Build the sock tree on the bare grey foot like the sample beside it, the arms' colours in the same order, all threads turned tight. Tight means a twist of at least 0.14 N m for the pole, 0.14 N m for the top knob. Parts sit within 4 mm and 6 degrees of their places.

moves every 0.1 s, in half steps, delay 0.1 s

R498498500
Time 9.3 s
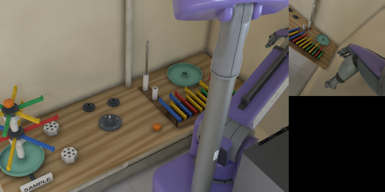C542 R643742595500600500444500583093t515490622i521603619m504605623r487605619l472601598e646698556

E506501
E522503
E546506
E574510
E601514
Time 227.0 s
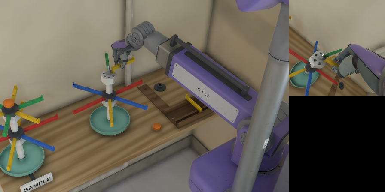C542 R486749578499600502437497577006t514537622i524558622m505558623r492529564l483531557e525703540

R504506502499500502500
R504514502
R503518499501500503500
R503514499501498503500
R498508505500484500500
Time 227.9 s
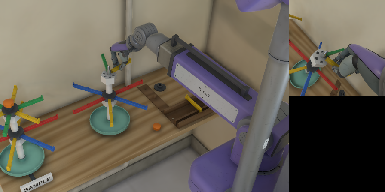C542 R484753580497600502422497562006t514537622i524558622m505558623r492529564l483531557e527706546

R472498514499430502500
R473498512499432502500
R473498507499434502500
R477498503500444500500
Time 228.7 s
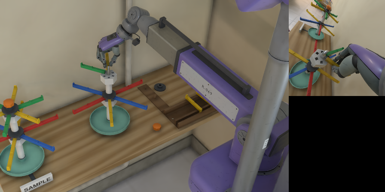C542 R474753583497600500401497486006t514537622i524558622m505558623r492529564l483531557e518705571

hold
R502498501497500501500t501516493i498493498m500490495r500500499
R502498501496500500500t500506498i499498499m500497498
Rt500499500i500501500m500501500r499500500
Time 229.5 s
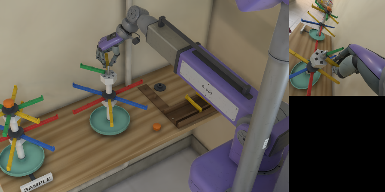C542 R474753583497600497401497486010t514535622i524560622m506560623r492529564l483531557e518705572

R506486501t500496500i500504501m500503500
R519470502504498502500r500500501l500500501
R538458504504498500500t500499500i500501500r500501507l500499505
R574460511506498501500r500501506l500500509
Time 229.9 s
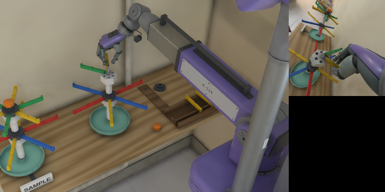C542 R476749583496600499401496485017t514531622i524564623m506563623r492529565l482531557e519703572

R607474520508494501500t501500500l500500506
R622498522506490501500r500501503l500501508
R623522520503488497500r499501503l500501506
R620540521502486496500r499501503l500501506
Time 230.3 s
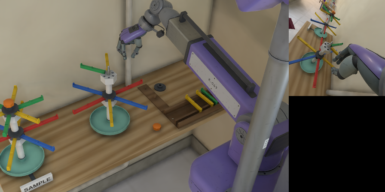C542 R497745587496600504402497480017t515531622i524563623m506563623r492530573l482531566e536699572

R620548521502484495500r499501503l500501502
R617554522502484495500r500501503l501501502
R615556521502484495500m501500500l501501502
R615558521501484494500
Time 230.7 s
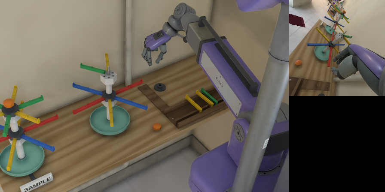C542 R522756592497600506405499469017t515531622i524563623m506563623r491531577l482532569e555706577

R614558520501484494500
R614560520501484494500
R613560522501484492500
R614560525501484492500
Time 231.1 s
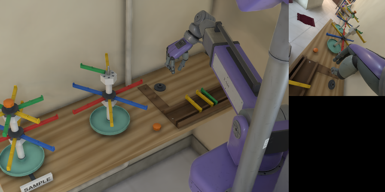C542 R546768596500600506409503459017t515531622i524563623m507563623r491532578l482532570e572716583

R613558527501484492500
R611558530501486494500
R610556534501486492500
R611554536501488492500
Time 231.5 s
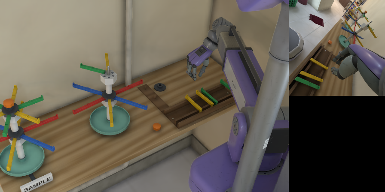C542 R569781602503600507414506449017t515531622i524563623m507563623r491532578l482532570e589725590

R612552539502490490500
R611552545502490490500
R607548550502492490500
R606548552502492490500
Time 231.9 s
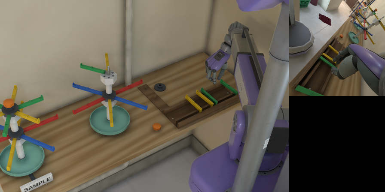C542 R593792611508599509419512443017t515531622i524563623m507563623r491532578l482532570e605734599

R597548548502494490500
R570550534501496492500
R543548521501496494500
R518530508
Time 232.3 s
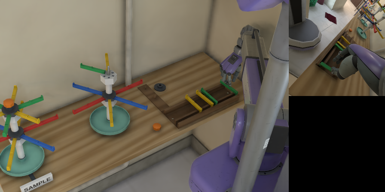C542 R610802619513599510421516440017t515531622i524563623m507563623r491532578l482532570e619742609

R505512502
hold
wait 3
R498498499
R496498498
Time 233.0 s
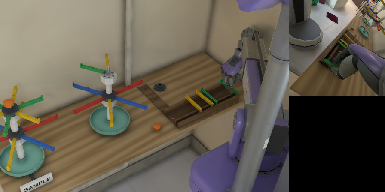C542 R612805620514598510422517440017t515531622i524563623m507563623r491532578l482532570e620746611

hold
hold
hold
R501498498
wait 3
R501508498
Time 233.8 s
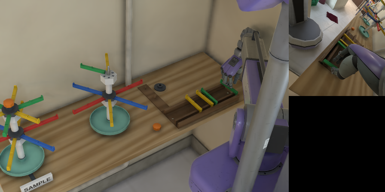C542 R611805620514598510422517440017t515531622i524563623m507563623r491532578l482532570e620745610

R501516498
R501522498
R501522498
R500518500
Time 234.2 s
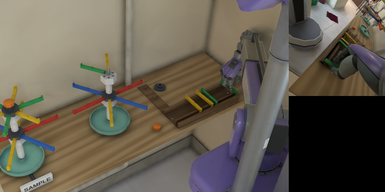C542 R611808620514599510422517440017t515531622i524563623m507563623r491532578l482532570e620748610

R500514500501502498500
hold
hold
hold
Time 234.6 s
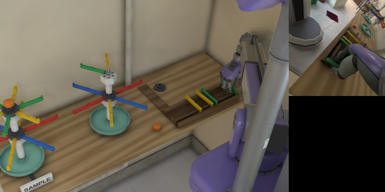C542 R611811620515598510422518440017t515531622i524563623m507563623r491532578l482532570e620751610

Rt500504500i500497500m500496500
R501498498501500503500t500505500i500496500m500494500
Rt500505500
Rt500504500i500496499m500494499
Rt500499500i500495499m500499499
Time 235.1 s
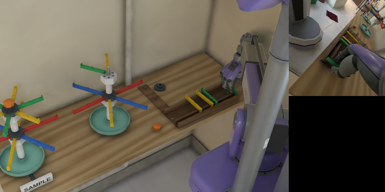C542 R612811620514598511422517440011t515534622i524560622m507559624r491532578l482532570e620751610

Rt500502499i500499500m499497499
Rt501512496i499497500m499494498r500499498l501500499
Rt502521492i498494499m499490496r500499496l501499496
Rt503524489i498490497m499488494l502499496
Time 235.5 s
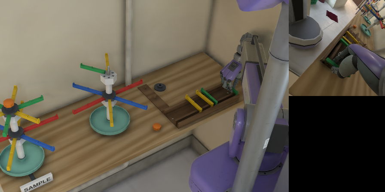C542 R612811620514598511422517440009t515534622i524559622m506558623r491532578l482532570e620751610

Rr500499496l502499496
Ri498489497m499487494r500499496l502500496
Rt502521491r500499496l501499496
Rr500499496l501499496
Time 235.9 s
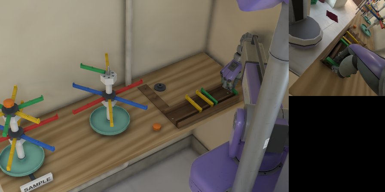C542 R612811620514598511422517440006t515537621i523559622m506558623r492530574l483531565e620751610

Rr500499496l501499496
hold
R498494499r500499496
R496466498
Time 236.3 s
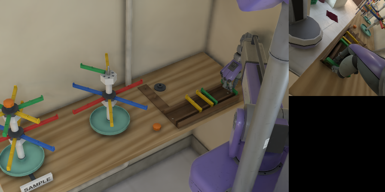C542 R611811620514598511422517440006t515536622i523558622m506557623r492529569l484530560e620751610

R485434495500504500500r500500496l500501499
R449424482500518500500
R413432470500532500500
R391438464500540500500r500500496l500501499
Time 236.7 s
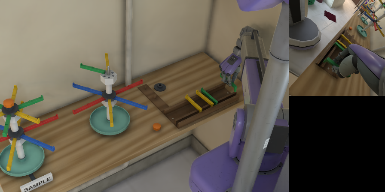C542 R607800619514598510419517445006t515536622i523558622m506557623r492529567l483530558e617741608

R387442463500542500500
R387444463500542500500
R386444462499544502500
R385444464501544503500
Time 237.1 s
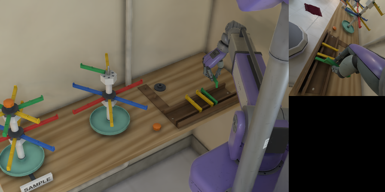C542 R584788611518598505406519471006t515536622i523558622m506557623r492529564l483531556e600731595

R386444462501542503500
R386444462501542503500
R386444462499544502500
R387444465499544502500
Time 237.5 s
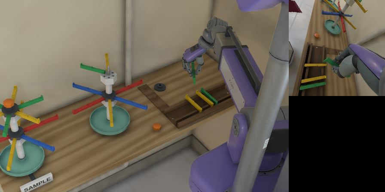C542 R560776603518598500402518501006t515536622i523558622m506557623r492529564l483531556e582721582

R387444465502542501500
R387444463502542501500
R386444462501542503500
R387444463501542503500
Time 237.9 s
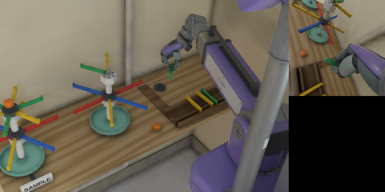C542 R536764595518598495407519531006t515536622i523558622m506557623r492529564l483531556e562711569

R387444463499542502500
R389444464499542502500
R389444464501542503500
R392448463501542503500
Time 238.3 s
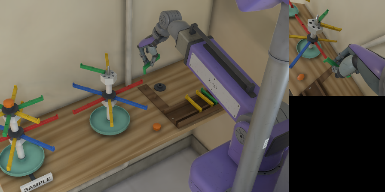C542 R511753588515598490421518558006t515536622i523558622m506557623r492529564l483531556e541702559

R395454462499540502500
R416478467499528502500
R441502471499516502500t501522491i499490497
R471508482
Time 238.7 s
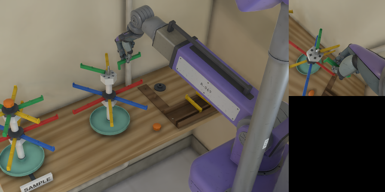C542 R490744580512598486439518577006t515536622i523558622m506557623r492529564l483531556e521695550

hold
hold
hold
hold
